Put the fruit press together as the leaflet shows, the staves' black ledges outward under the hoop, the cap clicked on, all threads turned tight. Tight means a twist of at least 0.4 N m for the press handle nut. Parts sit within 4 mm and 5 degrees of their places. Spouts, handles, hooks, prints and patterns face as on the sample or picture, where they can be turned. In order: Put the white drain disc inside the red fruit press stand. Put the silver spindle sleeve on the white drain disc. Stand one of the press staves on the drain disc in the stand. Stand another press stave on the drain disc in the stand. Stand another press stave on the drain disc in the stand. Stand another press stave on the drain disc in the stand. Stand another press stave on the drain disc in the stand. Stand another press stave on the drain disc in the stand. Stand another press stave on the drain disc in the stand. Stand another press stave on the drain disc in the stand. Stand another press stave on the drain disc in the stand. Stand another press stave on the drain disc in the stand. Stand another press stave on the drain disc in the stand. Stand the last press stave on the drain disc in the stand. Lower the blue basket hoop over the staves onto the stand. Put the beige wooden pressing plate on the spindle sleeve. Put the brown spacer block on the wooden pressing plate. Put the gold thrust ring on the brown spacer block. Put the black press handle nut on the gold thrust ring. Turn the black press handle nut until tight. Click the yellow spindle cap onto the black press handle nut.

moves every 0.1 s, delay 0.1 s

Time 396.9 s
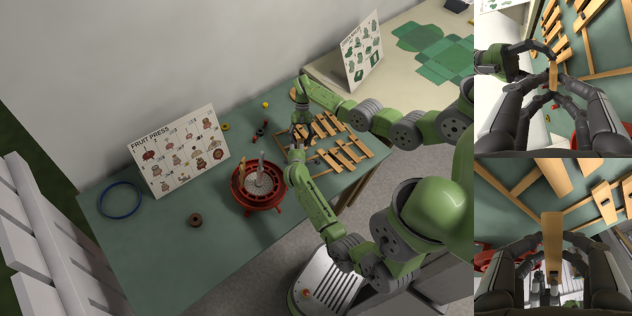C556 R571788465503584446599488487025t518480646i518520647m482521646r482480646e615717440 L563779447517553583504584446008t519512647i518488647m482494646r482506646e585742325

Lt500481490i500528485m500524486r500476485
Lr500477487
hold
Rt500510496i500484494m500486495r500515495
R500500499t500503499i500494499m500495499r500505499
R500500498t500499500i500501500m500501500r500499500 L500500498
Rt500499500m500501500r500499500
Rt500499500i500502500m500502500r500499500
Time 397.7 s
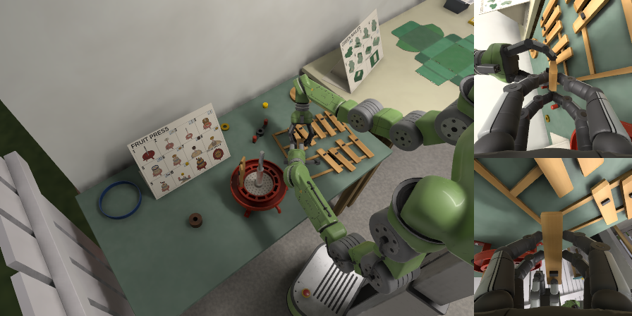C556 R571788465503584446599488487029t518478647i518522647m482522646r482478647e615717439 L563778447517553583504584446006t519511646i518489647m482495645r482505645e585742325

Rt500498500i500502500m500502500r500498500 L500500499
R500500500t500497500i500503500m500503500r500497500 L500500498
R500494504m500502500 L499501491499499499500
R500488508501501499500i500502500 L497501482498498496500
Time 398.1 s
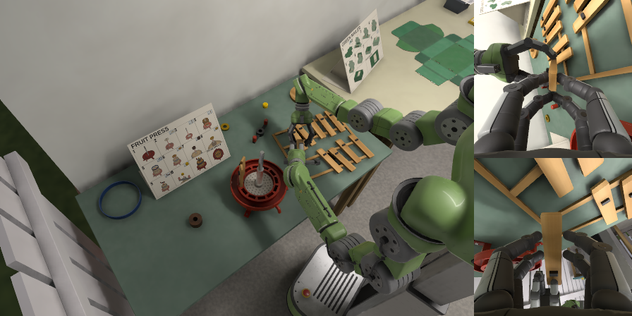C556 R571786466503584446598488487035t518475647i518525647m482525646r482475647e615716440 L563779445517554582505583444006t519511646i518489647m482495645r482505645e586742324

R500487512503510494500r500499500 L490494472491493488500
R501490514506521488500m500501500r500499500 L483485465484487478500
R502498512509531483500 L478478461478481472500
R503507508511538481500 L475475458474477470500
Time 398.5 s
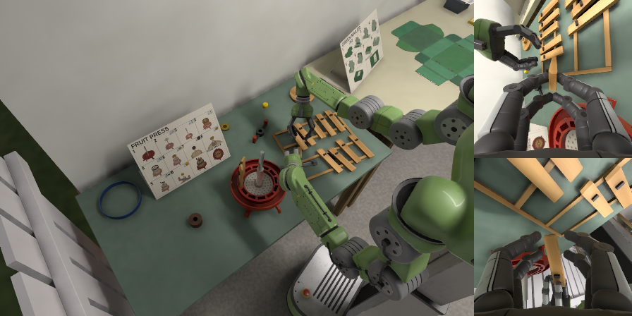C556 R572783472502589454583473452035t518474647i518526647m482526646r482474647e616716441 L555772429520568571543558431006t519511646i518489647m482495645r482505645e586739321

R503511506512541481500 L473474458473474471500
R504511506512543482500 L473475459472472474500
R504511506512544484500t500499500 L471475459472469478500
R503511507512545485500 L469475460472467481500
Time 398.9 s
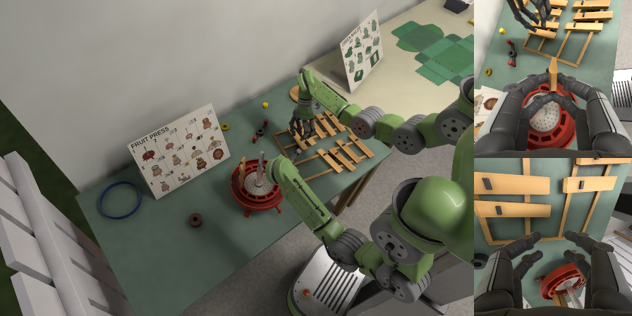C556 R573788476501595469528470409036t518474647i518526647m482526646r482474647e620725434 L542761411522585549584509447006t519511646i518489647m482495645r482505645e581729325

R503511506511545487500 L468475462473466487500
R503511506511546489500 L466477465474465492500
R504512506511546491500 L464482472475463497500e482470516
R504511507511546493500e503510494 L462486481477461500500e478477521
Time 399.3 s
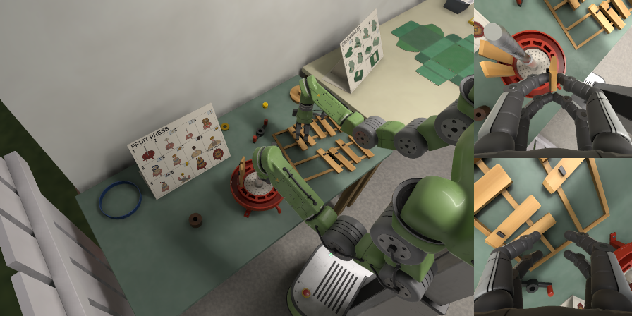C556 R575792479500598483467484407036t518473647i518526647m482526646r482474647e622731429 L529753398513595527599489491006t519511646i518489647m482495645r482505645e574717330

R504511507511544495500e506510489 L460494494480461501500
R503511506510541497500 L459501505483463502500
R503514504508535499500 L465508511486467503500
R502514504506527500500 L474509514490474503500
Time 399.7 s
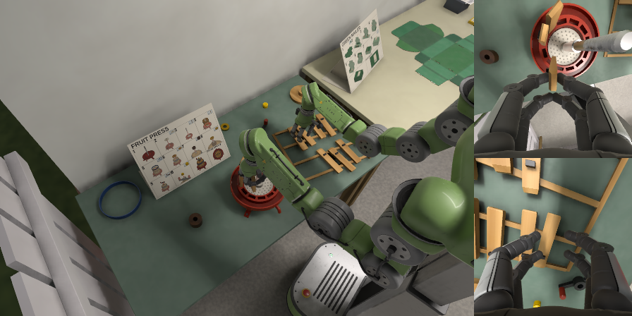C556 R576798482500600498416499445036t518473647i518526647m482526646r482474647e625736424 L510754399502600503586496550006t519511646i518489647m482495645r482505645e563709342

R502515501503516500500 L488510512495484503500
R501513500502506500500 L499509508498493502500
R501508499 L503506503
L502502500500499501500
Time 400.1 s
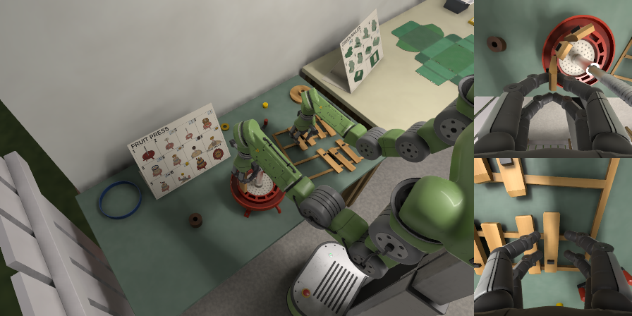C556 R576802483500600500411500454036t518473647i518526647m482526646r482474647e626737423 L509757402501600500581499559006t519511646i518489647m482495645r482505645e560708346

hold
hold
R500506499500501500500 L502503502500501501500
R500511499500502500500 L505505503500501502500
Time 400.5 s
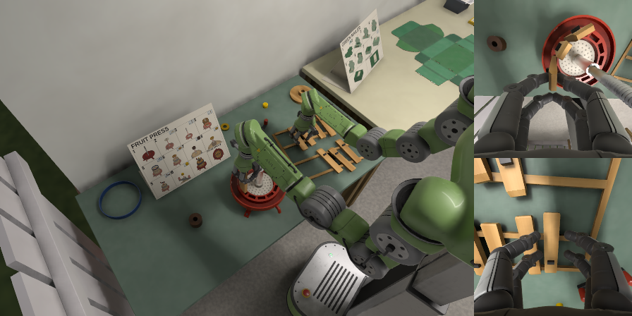C556 R576804483500600500411500454036t518473647i518526647m482526646r482474647e626737423 L509757403499600500581501559006t519511646i518489647m482495645r482505645e561709346

R501515499500502500500 L505506502
R501516499500502500500 L502507500
R501514499500502500500 L500508499
R500511499500502500500 L500509499
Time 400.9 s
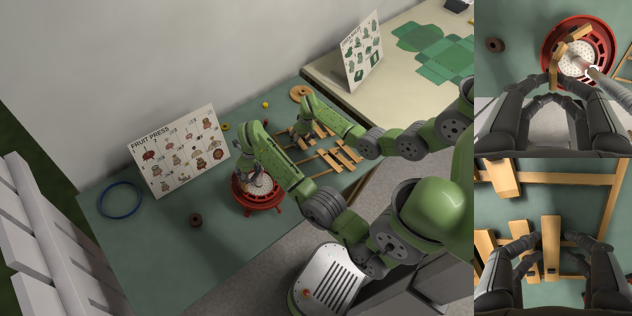C556 R576809483500600500410500457036t518473647i518526647m482526646r482474647e625737424 L510760404499600499581502559006t519511646i518489647m482495645r482505645e562710346

R500507499 L500509499
L500508499
L501505499
hold
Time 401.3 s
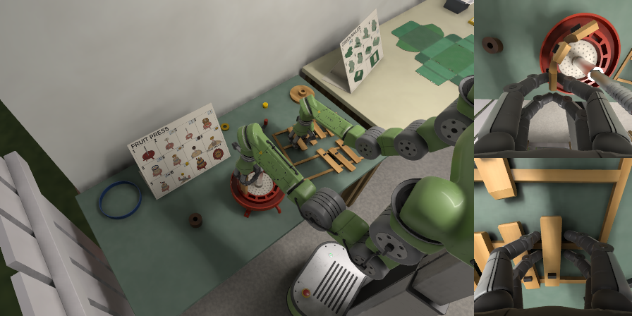C556 R576811483500600500409500458036t518473647i518526647m482526646r482474647e625737424 L510763404499600500581501559006t519511646i518489647m482495645r482505645e562712346

Rr500499500
hold
Rt500503500i500496500m500498500r500503500 L500501499t499487494i501521490m500517491r500483491
Rt500505500i500494499m500495500r500505500 L500506499t500496498i500507497m500506497r500494497
Rt500505500i500494499r500505500 L501511499t500501500i500499500m500499500r500501500
